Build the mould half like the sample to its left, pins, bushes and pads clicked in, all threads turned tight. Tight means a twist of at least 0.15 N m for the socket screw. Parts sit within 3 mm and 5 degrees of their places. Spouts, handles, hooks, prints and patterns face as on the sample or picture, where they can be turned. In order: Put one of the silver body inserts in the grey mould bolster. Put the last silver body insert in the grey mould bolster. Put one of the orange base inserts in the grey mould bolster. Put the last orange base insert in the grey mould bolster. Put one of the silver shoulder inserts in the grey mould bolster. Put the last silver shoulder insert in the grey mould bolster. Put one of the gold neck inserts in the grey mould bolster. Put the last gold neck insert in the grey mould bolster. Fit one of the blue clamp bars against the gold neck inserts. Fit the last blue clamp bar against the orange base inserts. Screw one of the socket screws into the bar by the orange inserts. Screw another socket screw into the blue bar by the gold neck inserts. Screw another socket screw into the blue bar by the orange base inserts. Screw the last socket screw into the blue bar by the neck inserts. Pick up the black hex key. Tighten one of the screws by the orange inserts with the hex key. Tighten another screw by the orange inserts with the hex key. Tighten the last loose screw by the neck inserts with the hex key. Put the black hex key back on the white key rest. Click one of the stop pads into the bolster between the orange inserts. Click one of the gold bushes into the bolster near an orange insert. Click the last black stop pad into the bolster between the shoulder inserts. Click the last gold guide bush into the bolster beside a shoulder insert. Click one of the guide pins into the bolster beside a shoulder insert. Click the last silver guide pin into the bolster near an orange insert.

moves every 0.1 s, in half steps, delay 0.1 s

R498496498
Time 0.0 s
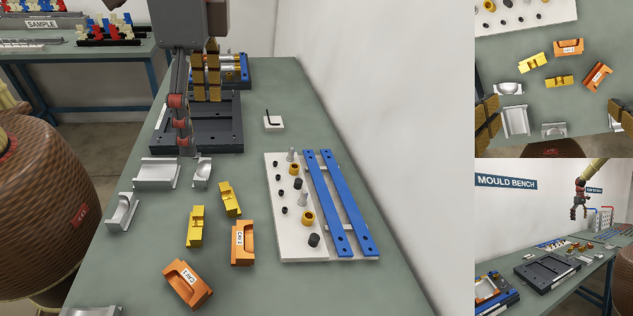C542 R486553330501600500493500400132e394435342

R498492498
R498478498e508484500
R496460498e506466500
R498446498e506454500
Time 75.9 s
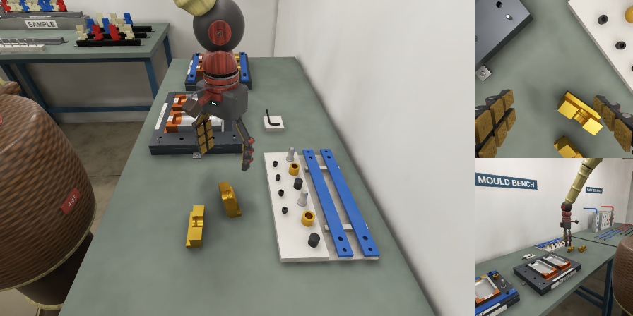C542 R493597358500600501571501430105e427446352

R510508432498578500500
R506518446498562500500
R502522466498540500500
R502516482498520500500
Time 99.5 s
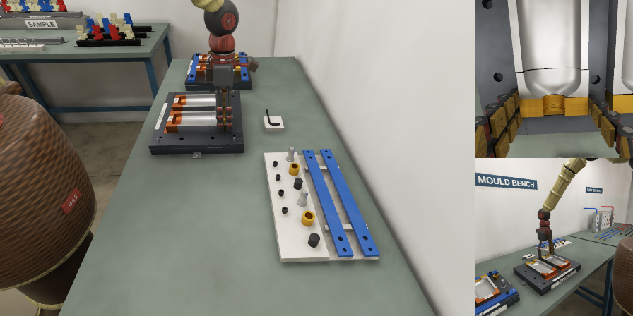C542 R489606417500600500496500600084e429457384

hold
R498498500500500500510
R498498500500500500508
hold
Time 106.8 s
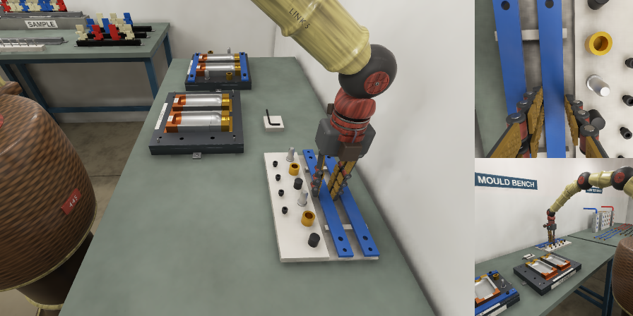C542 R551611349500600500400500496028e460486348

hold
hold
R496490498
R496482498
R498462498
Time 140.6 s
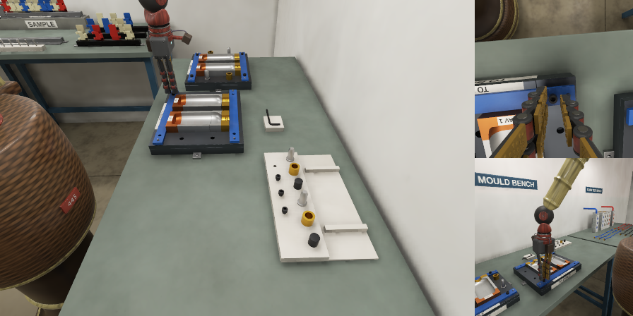C542 R440600460500600508479492597018e400450401

R498500496502414494500
R498498498502442496500
R498504498502472498500
R498506498
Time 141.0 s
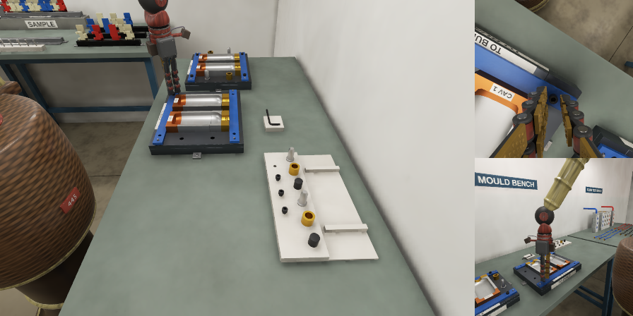C542 R440601460500600509438493578018e400450401

R498508496
R498506498500500500500
R498504498
R498500498500500500483
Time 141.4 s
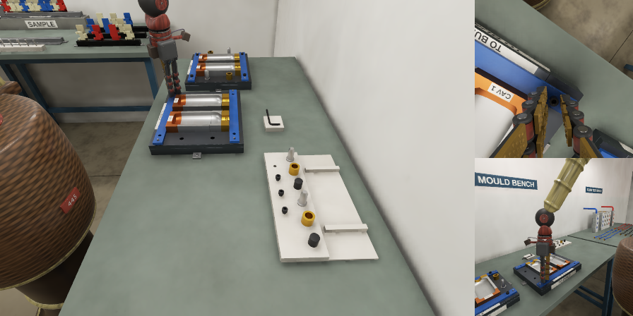C542 R440603460500600509438493578018e401451402

hold
hold
hold
hold
hold
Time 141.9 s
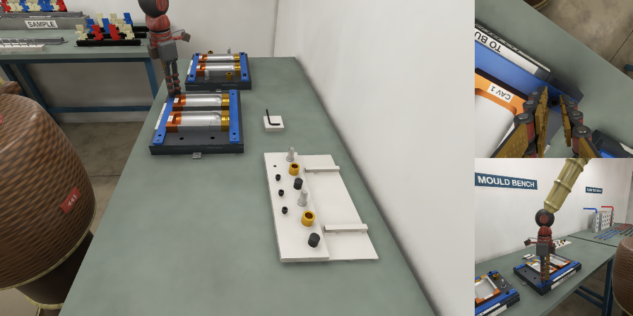C542 R440603460500600509438493578014e401451402

R498496498
hold
hold
hold
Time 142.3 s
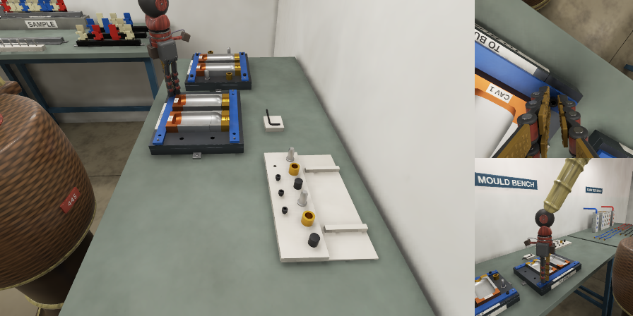C542 R440603460499600509438493578010e401451402

hold
hold
R500496498500514500500
R500496498500532502500
R500496498500562504500
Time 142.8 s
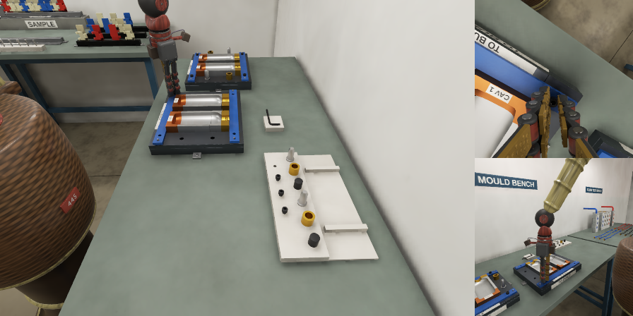C542 R440603460500600509443493582010e401451402

R500496498500590508500
R500496498500610510500
R500496498500618510500
R500496498500622510500
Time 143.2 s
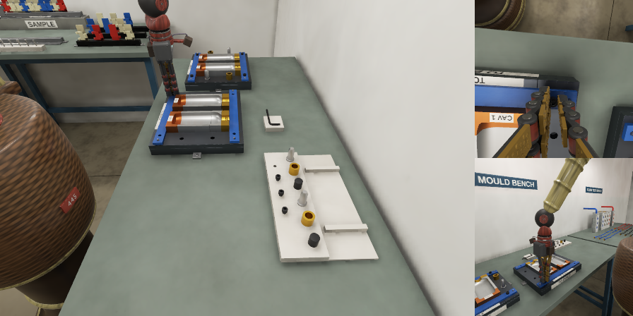C542 R440603460500600509503491600010e401451403

R500496498500622510500
R498496498500622510500
R498496498500622510500
R498496498500622510500
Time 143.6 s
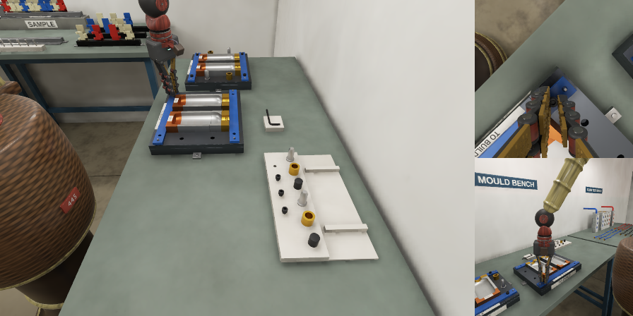C542 R440603460500600509578494562010e401451403

R498496498500620510500
R498498498498620510500
R498498498500622512500
R498498498500622512500
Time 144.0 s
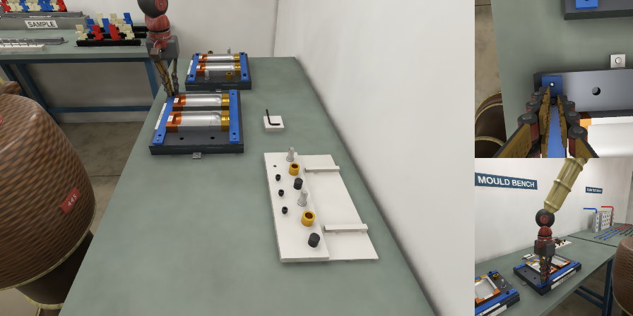C542 R440603459501600508598501482010e402450403

R498498498500622510500
R498498498500622510500
R498498498502622510500
R498498498502622512500
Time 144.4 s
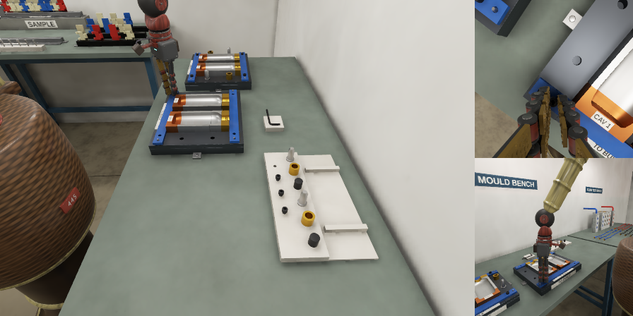C542 R440603459501600508550507414010e402450404

R498498498500622512500
R498498498500620510500
R498498498500620508500
R498498498500622510500
